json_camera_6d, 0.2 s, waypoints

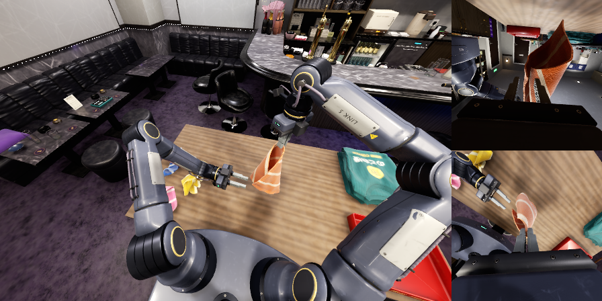R 193 -24 514, 0 65 76, 88 -36 31, 3. L 86 147 695, 94 25 -21, 33 -72 61, 31. Base. Camera 819, 0 -65 -76
{"right": {"position": [0.193, -0.024, 0.514], "rotation": [-0.472, -0.674, 0.568, 0.881, -0.358, 0.308], "gripper": 0.003}, "left": {"position": [0.086, 0.147, 0.695], "rotation": [-0.001, 0.641, 0.767, 0.329, -0.724, 0.606], "gripper": 0.031}, "base": [0.000, 0.000, 0.000]}

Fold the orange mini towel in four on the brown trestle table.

{"right": {"position": [0.193, -0.024, 0.514], "rotation": [-0.473, -0.674, 0.568, 0.881, -0.358, 0.309], "gripper": 0.006}, "left": {"position": [0.102, 0.152, 0.691], "rotation": [-0.002, 0.642, 0.766, 0.323, -0.725, 0.608], "gripper": 0.028}, "base": [0.000, 0.000, 0.000]}
